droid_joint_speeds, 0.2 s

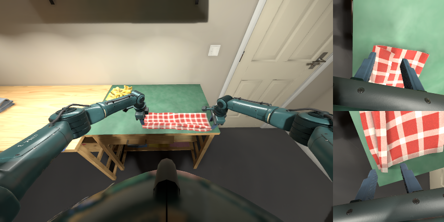R joints 69 38 -94 62 79 -60 -61, 571 -296 831, 13 0 -99, 99 -1 13, 46. L joints 67 16 -87 47 71 -68 -56, 602 155 834, 11 1 -99, 99 -1 11, 49. Torso joints 479. Base. Head 0 45. Camera 111 0 1410, 71 0 -71, 0 -100 0

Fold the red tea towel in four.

[0.00, -0.01, 0.01, -0.02, 0.01, 0.00, -0.02, 0.58, 0.00, 0.00, 0.00, 0.00, 0.00, 0.00, 0.00, 0.55, 0.000, 0.000, 0.000, 0.00, 0.00, 0.00]
